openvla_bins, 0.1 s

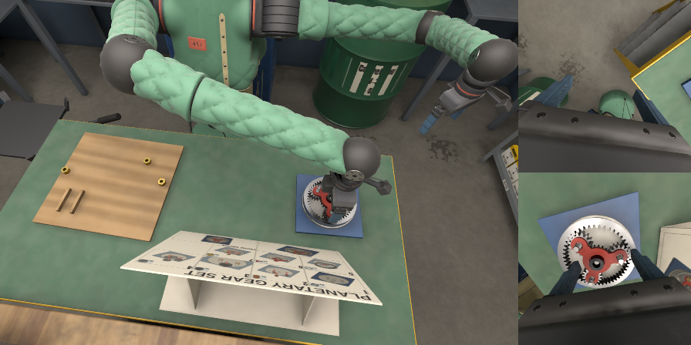R 195 77 754, -1 50 87, -9 86 -50, 90. L 512 -143 807, -2 50 87, -88 40 -25, 110. Camera 746, 2 -50 -86

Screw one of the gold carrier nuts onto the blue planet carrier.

127 122 118 128 127 127 209 128 128 128 128 128 128 255
